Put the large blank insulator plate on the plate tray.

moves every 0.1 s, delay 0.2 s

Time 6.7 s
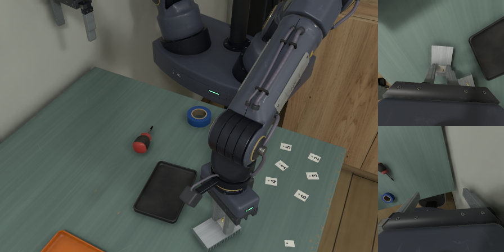C543 R430616462500600500422500563110e493538504 L516657351496600498446500584025e560560407

L500500501498500503500
L500500501497500504500
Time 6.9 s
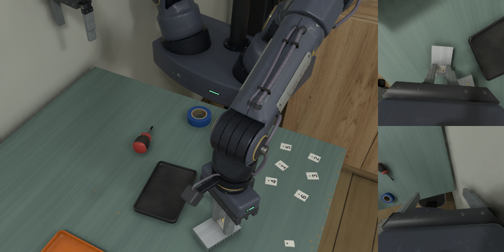C543 R430616462500600500422500563110e493538504 L516657351494600496446500584025e561560407

L500499501497500505500
L501499501496500507500
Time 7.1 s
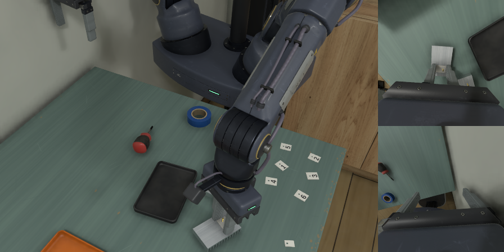C543 R430616462500600500422500563110e493538504 L516657351492599495446500584025e562559408

L501499501495500508500
L501499501494500509500
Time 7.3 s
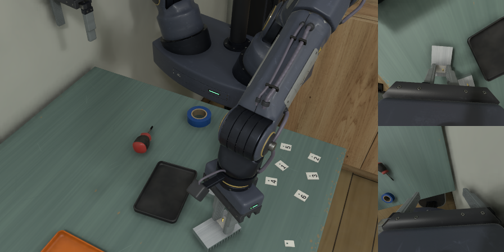C543 R430616462500600500422500563110e493538504 L516657351487599492446500584025e564558409

L500499501493500510500
L500499501494500510500
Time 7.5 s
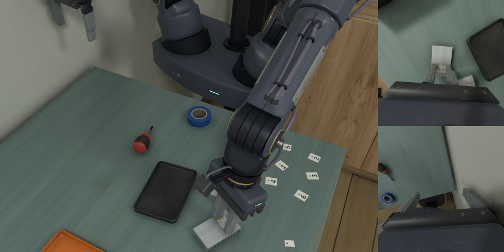C543 R430616462500600500422500563110e493538504 L516657351481597488446500584025e567557410

L500499502495500508500
L501500501496500506500
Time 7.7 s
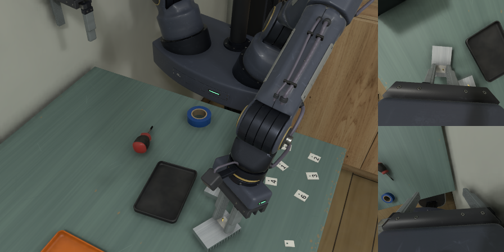C543 R430616462500600500422500563110e493538504 L516657351474595483446500584025e571556411

L501499501497500504500
L501498501499500501500
